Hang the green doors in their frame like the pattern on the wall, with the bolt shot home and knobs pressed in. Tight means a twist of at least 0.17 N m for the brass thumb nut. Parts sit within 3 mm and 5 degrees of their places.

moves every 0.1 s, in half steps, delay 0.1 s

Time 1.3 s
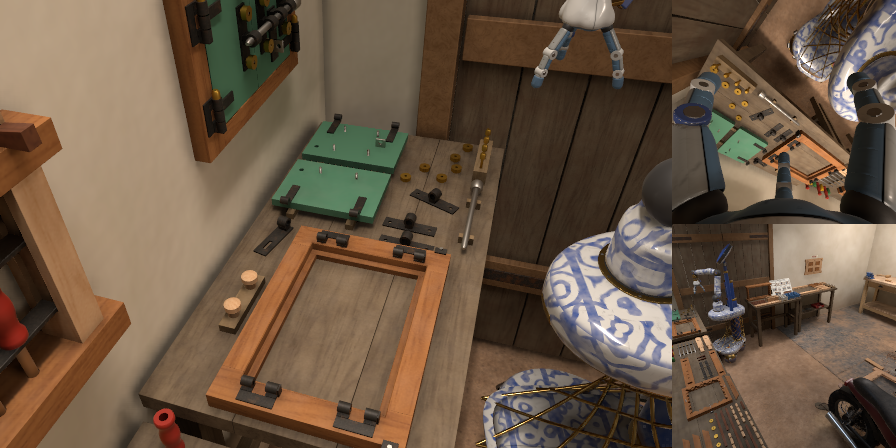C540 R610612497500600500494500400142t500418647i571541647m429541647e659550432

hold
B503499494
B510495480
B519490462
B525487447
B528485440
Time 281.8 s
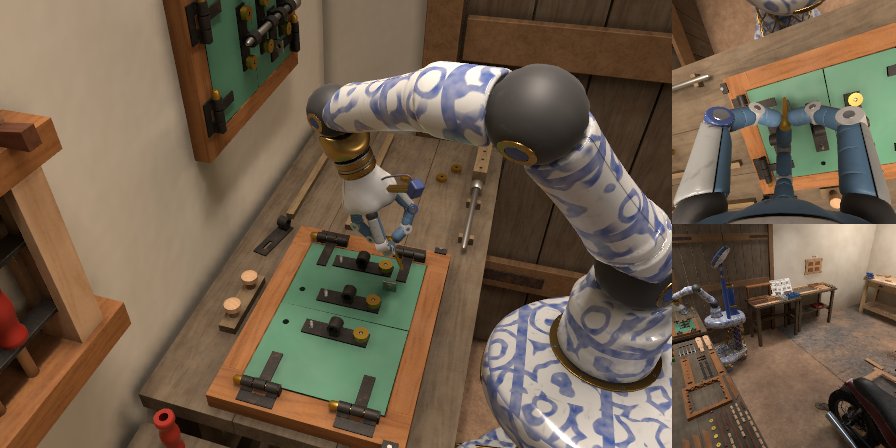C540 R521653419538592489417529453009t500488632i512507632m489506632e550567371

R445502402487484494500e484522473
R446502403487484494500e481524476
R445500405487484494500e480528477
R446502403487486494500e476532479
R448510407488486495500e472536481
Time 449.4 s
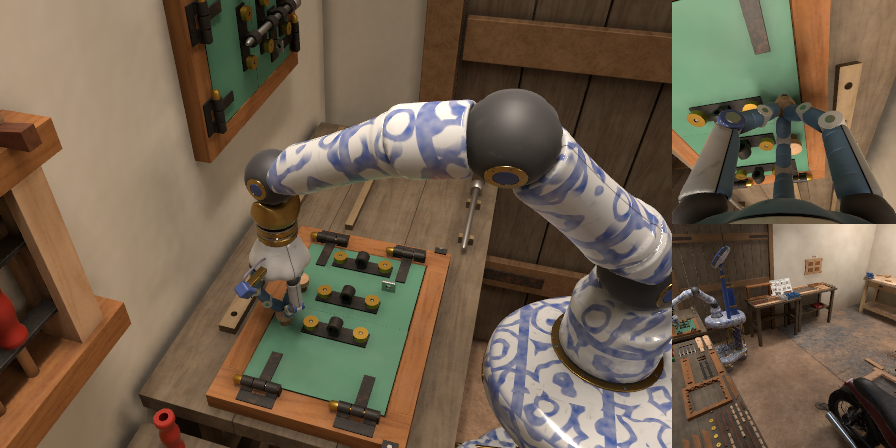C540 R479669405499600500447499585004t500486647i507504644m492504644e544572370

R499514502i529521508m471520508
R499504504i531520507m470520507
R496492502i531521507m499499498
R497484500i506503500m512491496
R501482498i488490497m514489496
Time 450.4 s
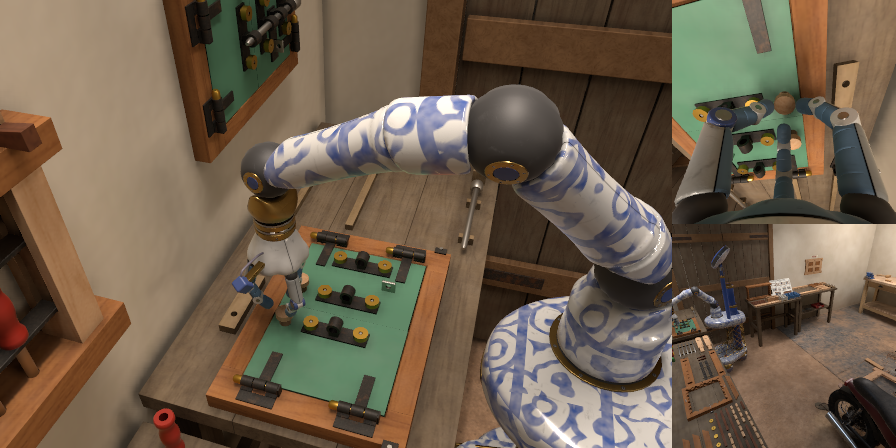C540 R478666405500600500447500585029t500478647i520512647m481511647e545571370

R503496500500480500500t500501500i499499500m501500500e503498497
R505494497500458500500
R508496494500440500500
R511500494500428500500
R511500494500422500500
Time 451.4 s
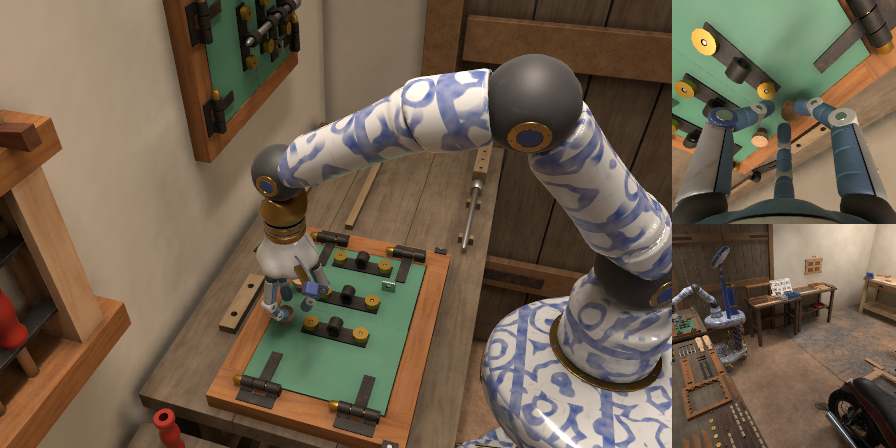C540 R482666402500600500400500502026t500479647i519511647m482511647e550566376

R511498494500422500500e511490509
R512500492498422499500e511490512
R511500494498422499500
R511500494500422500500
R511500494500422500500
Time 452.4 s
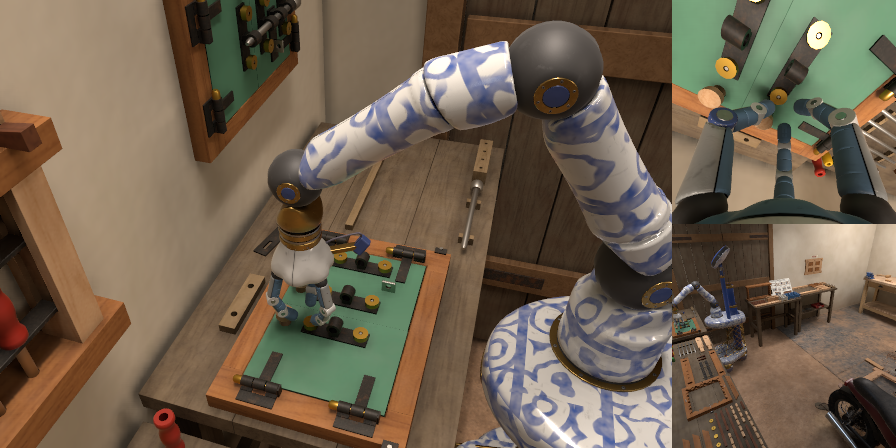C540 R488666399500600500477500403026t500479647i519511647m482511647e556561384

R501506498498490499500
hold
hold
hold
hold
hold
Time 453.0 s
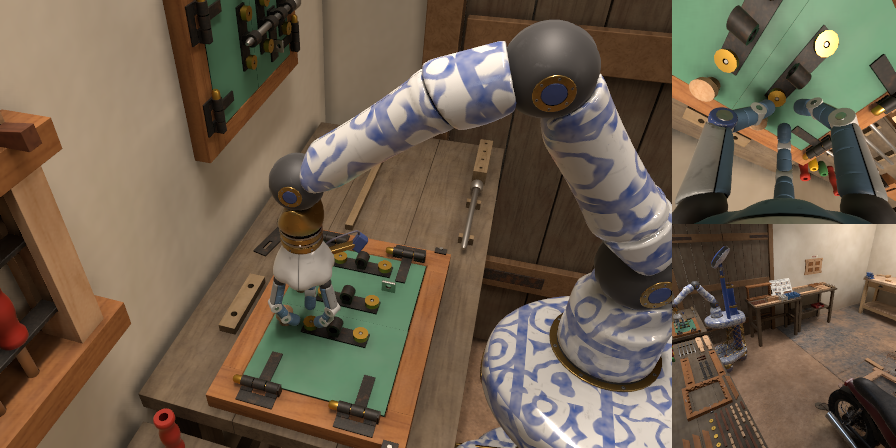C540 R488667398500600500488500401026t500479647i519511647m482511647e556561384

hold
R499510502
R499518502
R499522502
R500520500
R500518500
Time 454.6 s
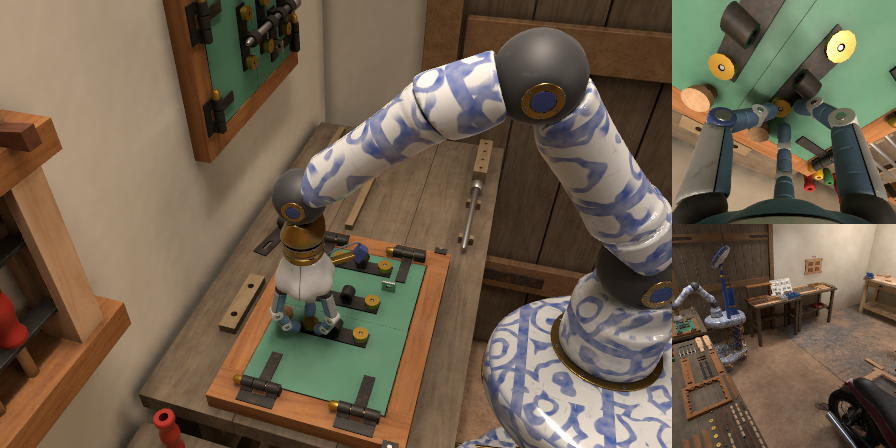C540 R488673400499600502487502401024t500483643i519511647m482511647e553563384

R501528493496506499500t500489507
R501528493496510499500t500488507
R501530493493514499500t500488507
R504530493493516499500t500487507
R505532494494518498500
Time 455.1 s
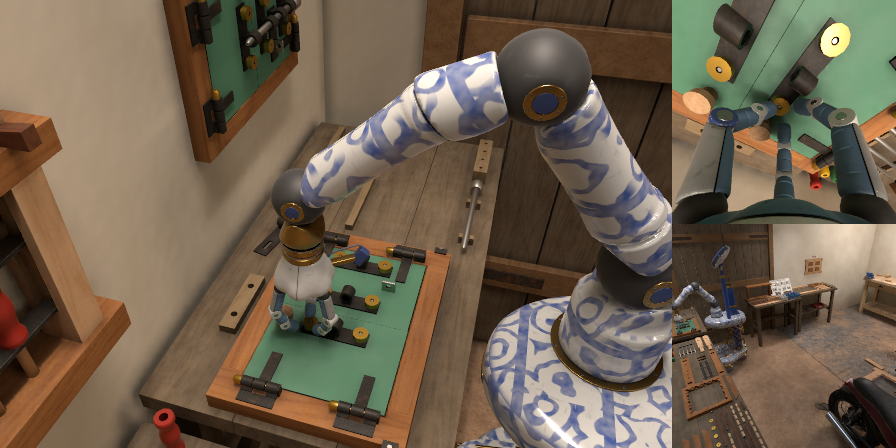C540 R488672399499600502479502402025t500482646i519511647m482511647e553563384

R507532492494520498500t500487506e488510492
R508534494494520498500t500486506
R511534494494522498500
R511534494493522499500
R512534492493520499500t500485506
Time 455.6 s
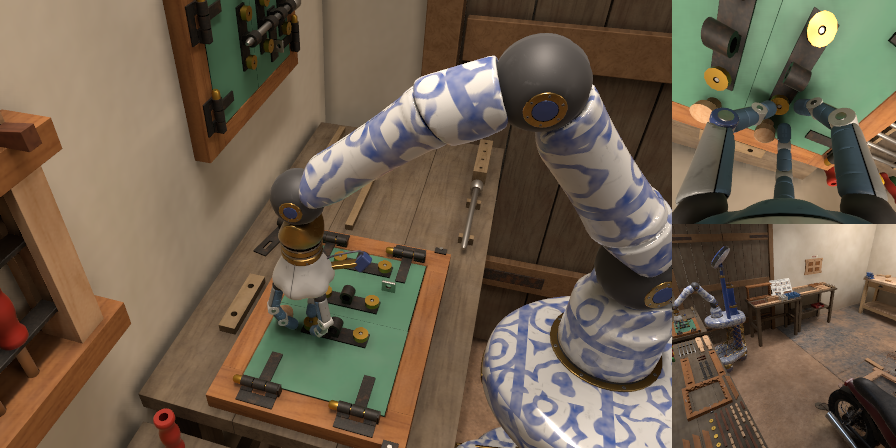C540 R488672399499600503462502407025t500481646i519511647m482511647e553563381

R512534492494516498500
Rt500484506
R514534491
Rt500483506
Rt500483505
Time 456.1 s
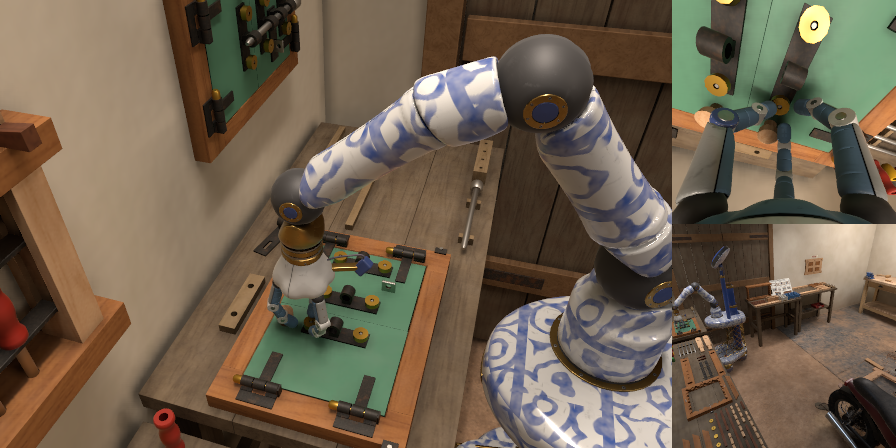C540 R488672399499600503455502411025t500482646i519511647m482511647e553563381

R514532491
R512528492493494496500
R508522494493484499500
R507516495493480499500
R505512497496480499500
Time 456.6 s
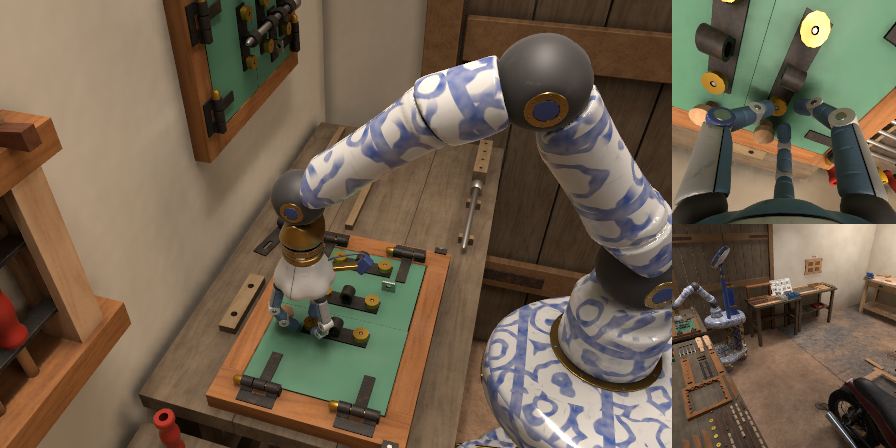C540 R488672398499600502463502407027t500479646i519511647m482511647e553563381

R503508500496480499500
R502500501496480499500t500488505
R500480503496486499500
R507458498497492500500t500505499
R543464487499492502500t500511496
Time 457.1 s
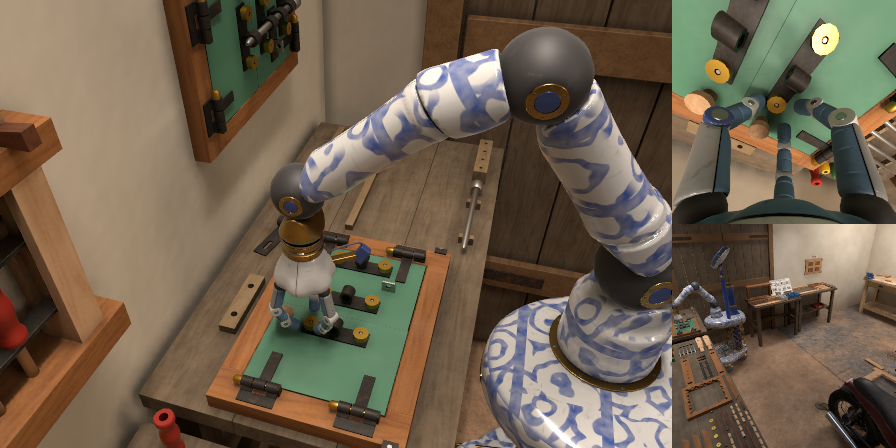C540 R489669398500600500478500403035t500466651i519511647m482511647e554562383

R576484476500490500500t500511496
R585496473500488500500
R572500478500490500500
R550506485500494497500
R529510491500496497500
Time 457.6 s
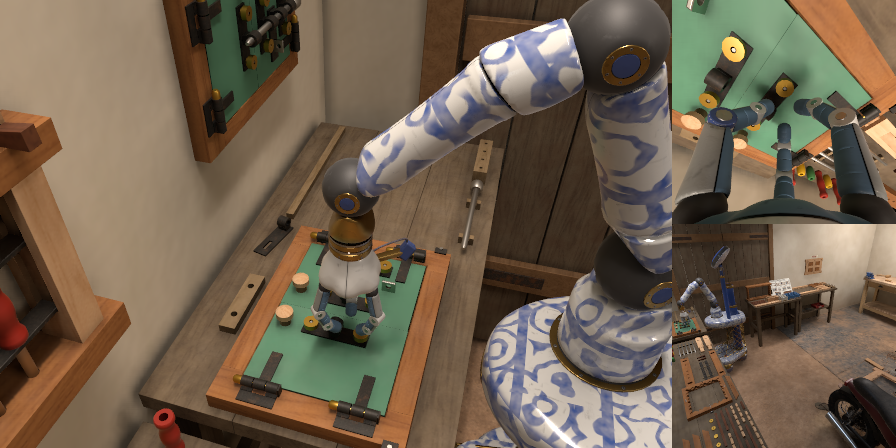C540 R506666393499600500486500401027t500478647i519511647m482511647e569554383

R512508495
hold
hold
hold
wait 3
R499508502
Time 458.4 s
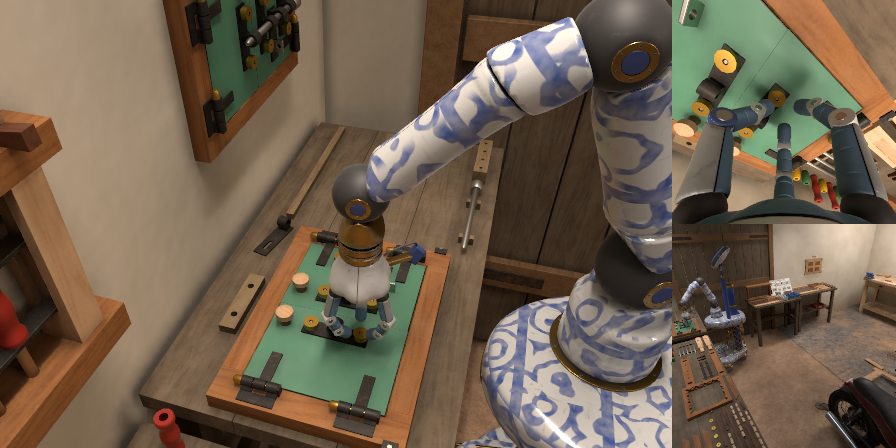C540 R509667392500600500487500401027t500478647i519511647m482511647e571553383

R497518503
R497522503
R499520502
R501518498
R500516500
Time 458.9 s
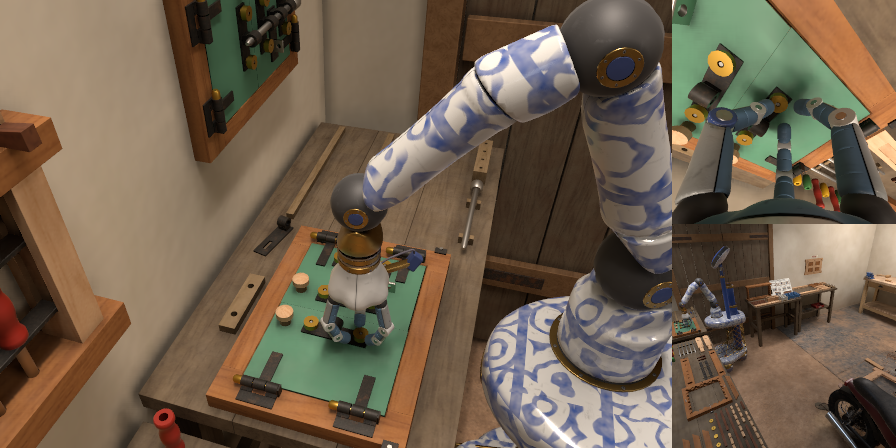C540 R508671392500600500487500401027t500478647i519511647m482511647e568554383

R500516500
R500518500
R500520497
R500522497
R500524494
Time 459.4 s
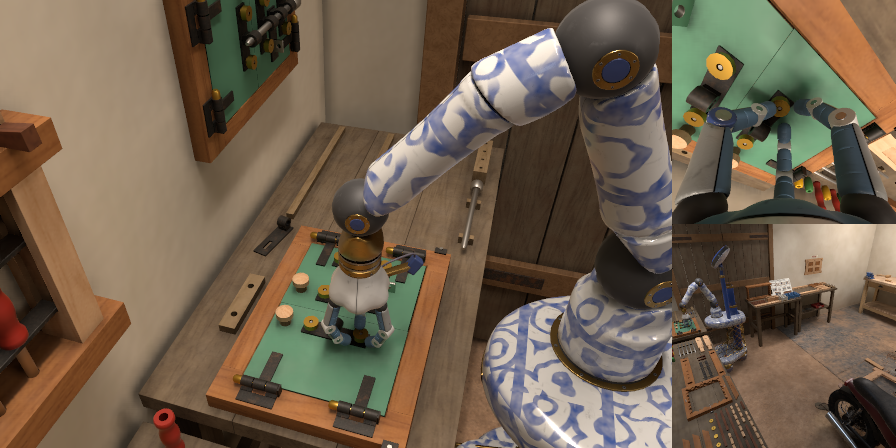C540 R508673393500600501487501401025t500481645i519511647m482511647e567555383

R500524494t500496503
R500524494t500495504
hold
R500524494496502499500t500494505
R500524494496506499500t500493506
R501524493494510500500
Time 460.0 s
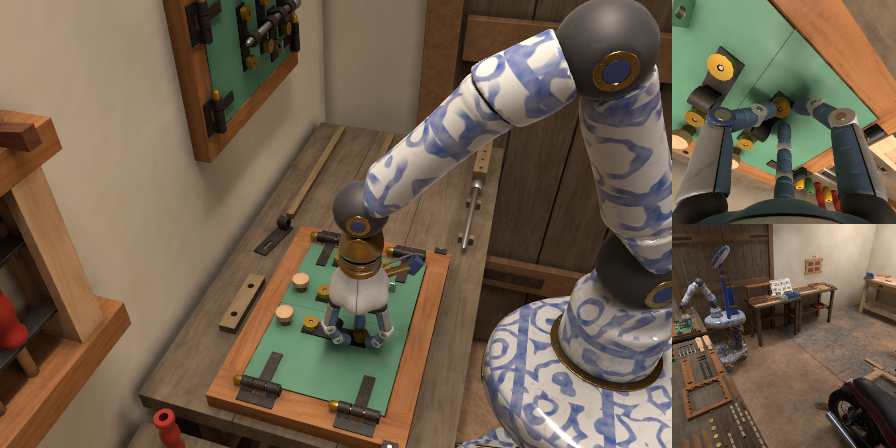C540 R508673393500600502486502401025t500482644i519511647m482511647e567555382

R504526493493514499500t500492506
R504526493494516498500t500491505
R505526491494518498500
R507528492496518499500t500490505
R508528494494520498500
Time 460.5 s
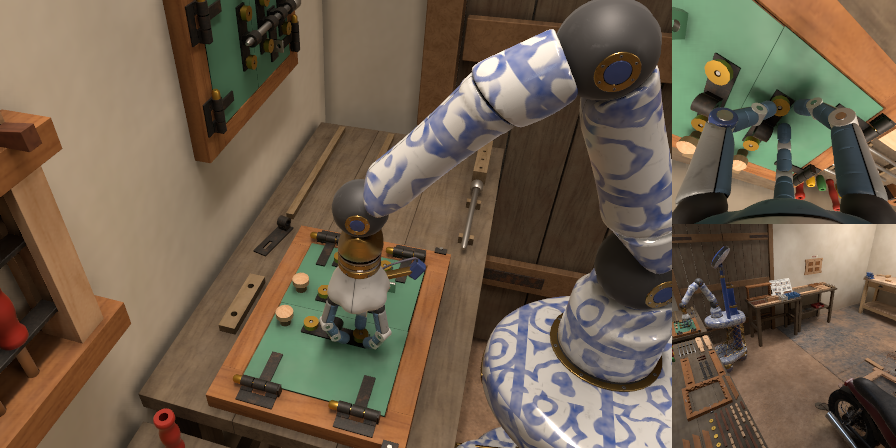C540 R508673393499600502473502404026t500481646i519511647m482511647e567555382

R509528492494522498500t500490505e485508493
R509528492494522498500
R512528492494518498500
R512528492494514498500t500489506
R514528491494510498500
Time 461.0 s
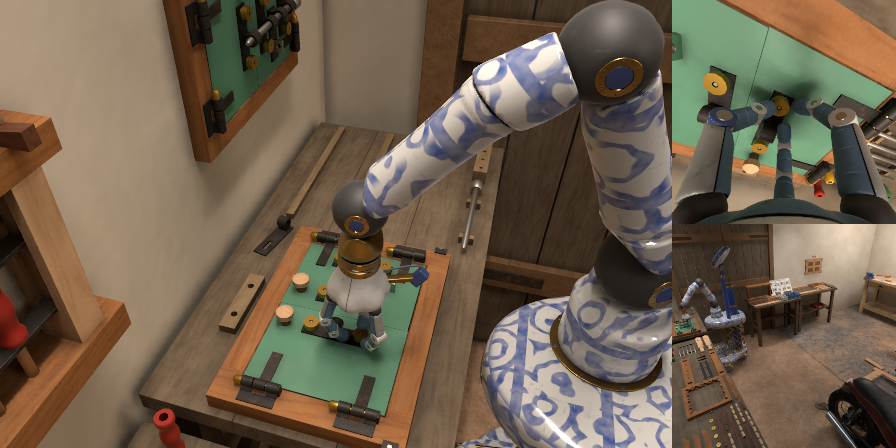C540 R508673393499600503458502409025t500481646i519511647m482511647e567555380

Rt500488506
Rt500487505
hold
R512528492
R512522492494494498500
R511518491494486498500
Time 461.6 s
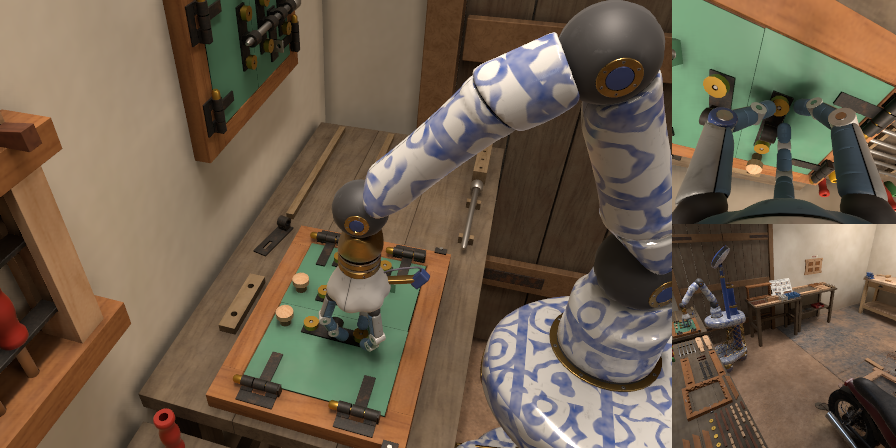C540 R508673393499600503456502410026t500480646i519511647m482511647e567555380

R509514492494482498500
R507510495494480498500
R505506497494480498500t500491504
R503498500496482499500t500492503
R503482503496486499500t500493502
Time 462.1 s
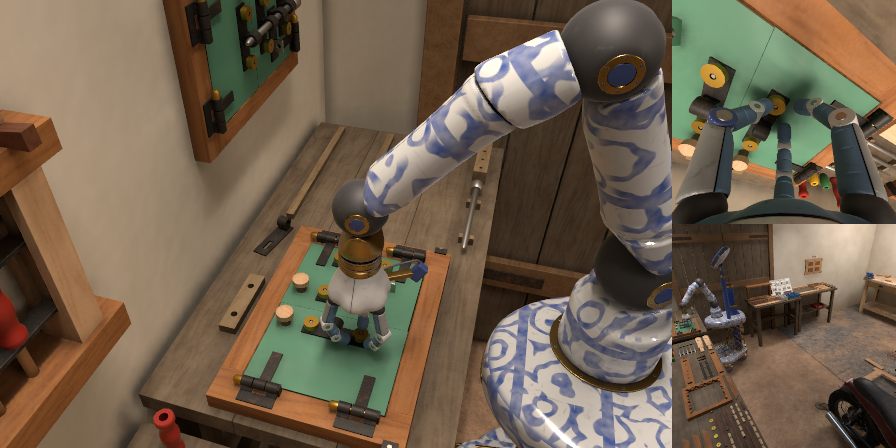C540 R508672392500600501473501404028t500476648i519511647m482511647e568555381

R503466508497492500500t500495501
R510468535499492502500t500505498
R517482565500488500500t500508497
R521496576498486499500t500507497
R519500567500488500500
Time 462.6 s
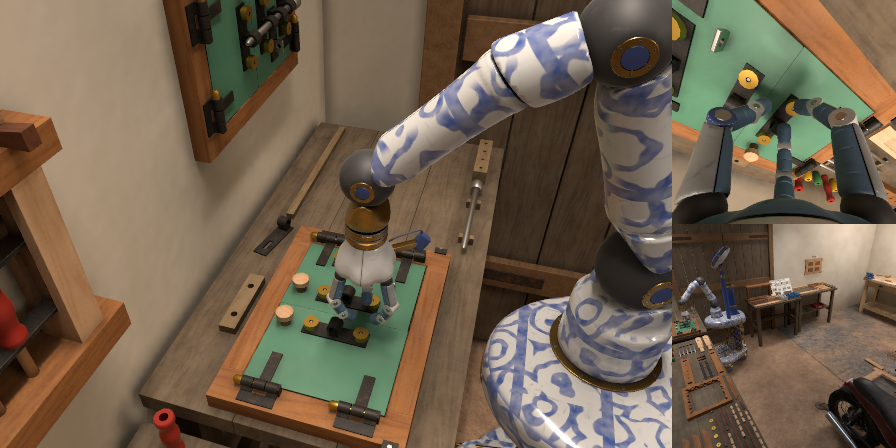C540 R511666401500600500483500401028t500476648i519511647m482511647e573552385

R513504546500492500500
R507508525
R504508511501498498500
hold
R500500500
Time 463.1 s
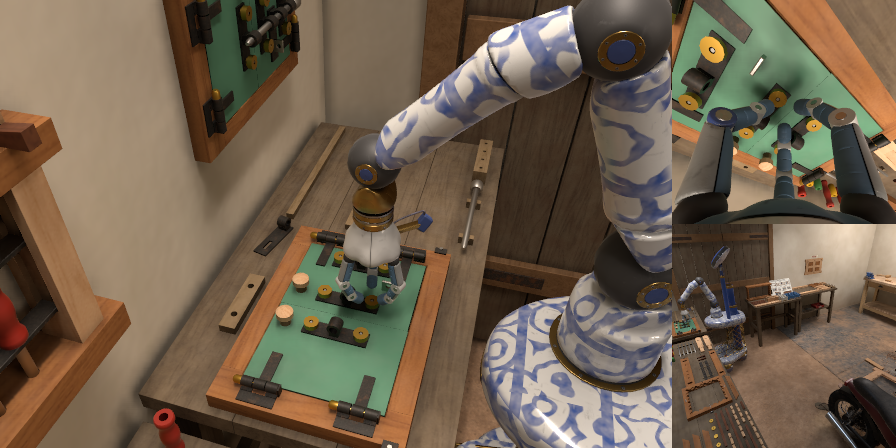C540 R514667410500600500488500401027t500479647i519511647m482511647e572553388

hold
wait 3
R498508499500502500500
R497518500
R497522500
R500520500
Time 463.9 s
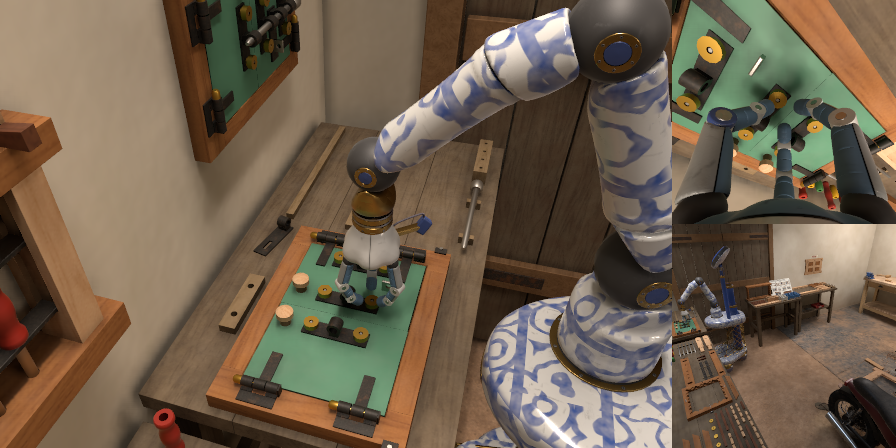C540 R513669410500600500488500401027t500479647i519511647m482511647e570553388

R501518498
R500518500
R500516500
R501522498
R500524497
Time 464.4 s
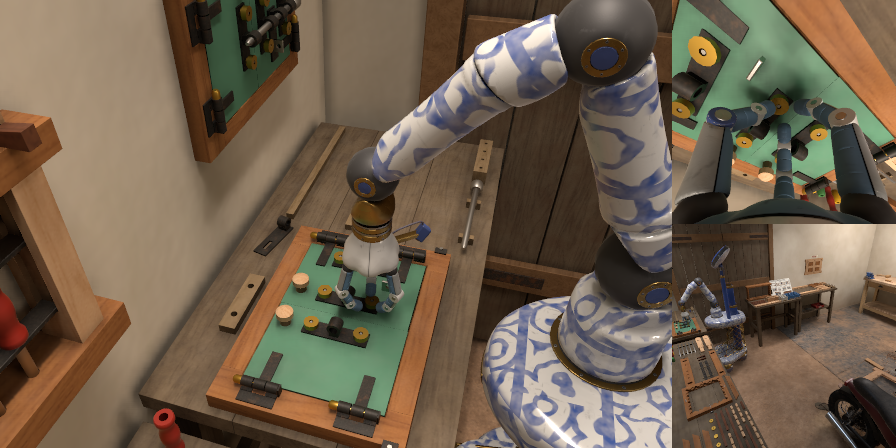C540 R513672410500600501487501401026t500480645i519511647m482511647e568554388

R501526496497500500500t500497503
R500528494
Rt500495505
R499528492t500494506
R499528492494500500500t500493506
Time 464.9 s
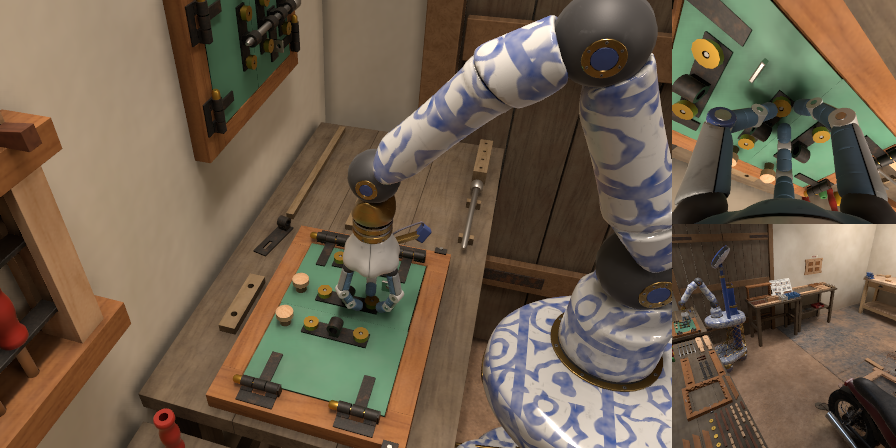C540 R513673411500600502487502401024t500483643i519511647m482511647e568554388

R499528492494504500500t500492506
R499530492493506499500t500491506
R502530491493510499500t500490507
R502530491494514500500t500489507
R504530490494516500500
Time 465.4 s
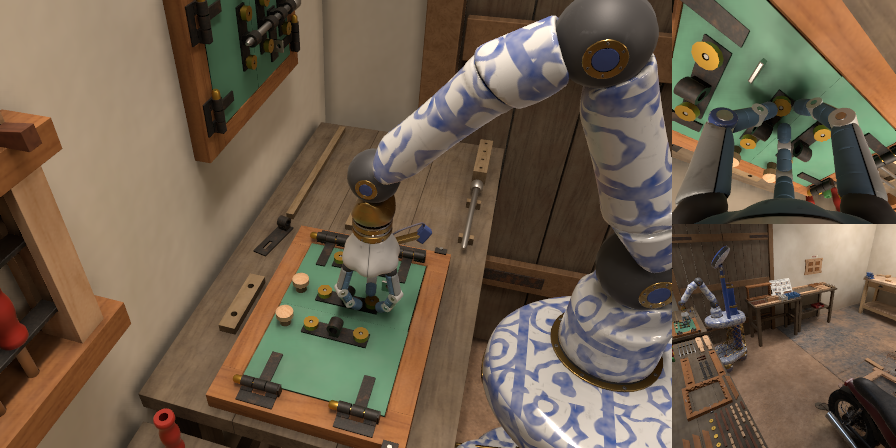C540 R513672411500600503482502402024t500483645i519511647m482511647e568554388

R505532491493518499500t500488506
R508534491491520498500
R508534491493520499500t500488505e479508497
R511534491493520499500t500487505e481508497
R511534491493522499500
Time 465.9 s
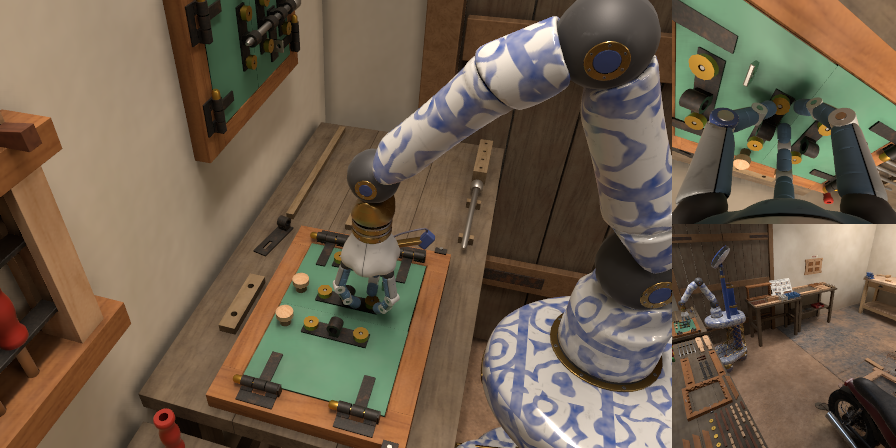C540 R513672411499600504466503406025t500481646i519511647m482511647e568554386

R512532492491520498500
R514532491491516498500t500487506
hold
Rt500486506
hold
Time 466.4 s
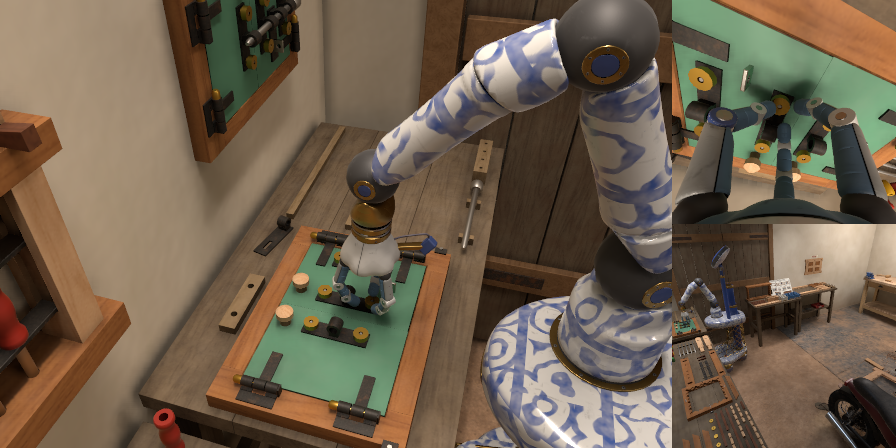C540 R513672411499600503455503411025t500481646i519511647m482511647e568554386

hold
R514528491493494499500
R512522489493484499500
R511518491491480498500
R508514494491480498500
R505510497493480499500
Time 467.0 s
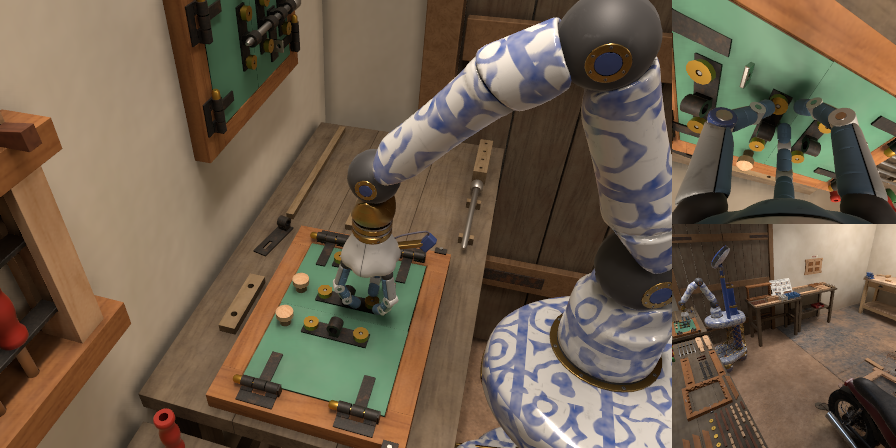C540 R513672410499600503464502407027t500479647i519511647m482511647e569554386

R504502498496482499500t500489504
R503482500497488500500
R495464503497492500500t500498500
R460466513497492500500t500508497
R424484524498488499500t500510496
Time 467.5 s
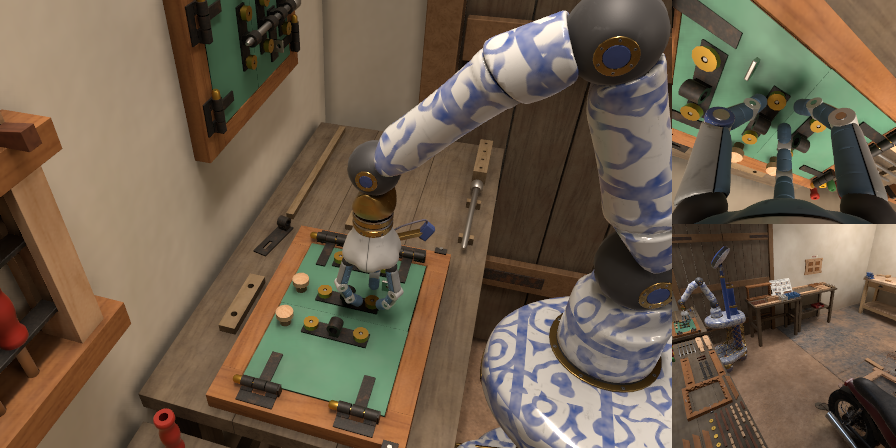C540 R513667410500600500479500402033t500470650i519511647m482511647e570553388

R414498529500486500500
R428502525500488503500
R452506516
R472510508500496500500
R489506504
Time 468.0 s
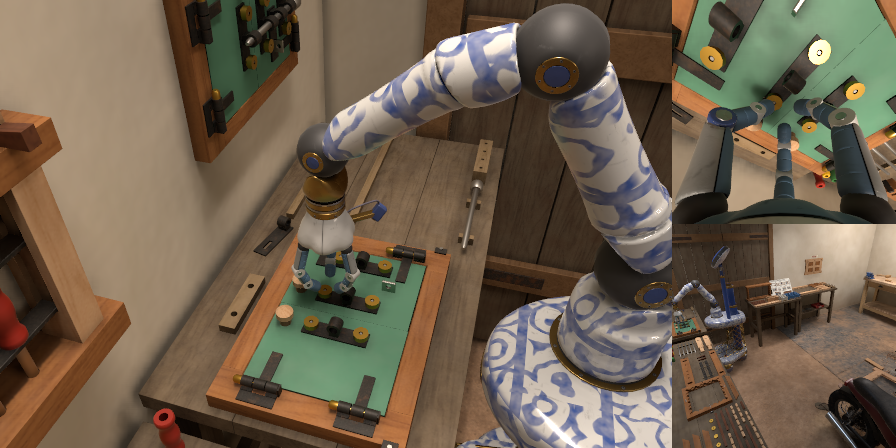C540 R495666416500600500487500401027t500479647i519511647m482511647e557560390

hold
hold
R500502500
hold
hold
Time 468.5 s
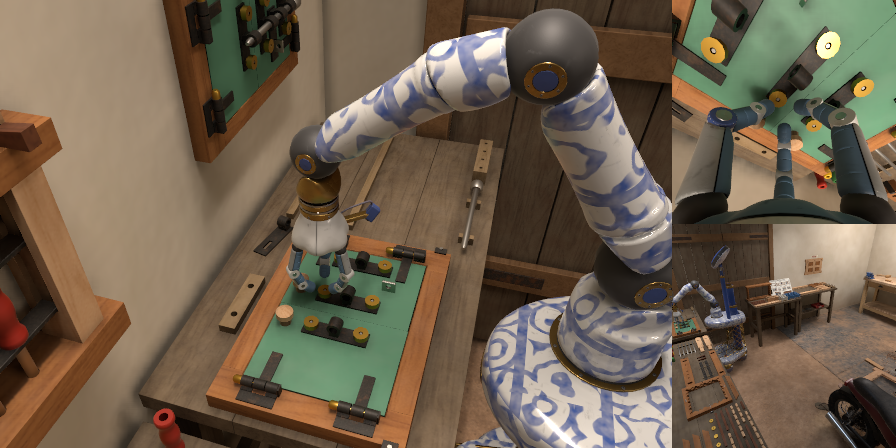C540 R494667416500600500488500401027t500479647i519511647m482511647e557560390

hold
R498508499
R497518500499502502500
R497522500e487508494
R500520500e488508492
R501520498e491506498
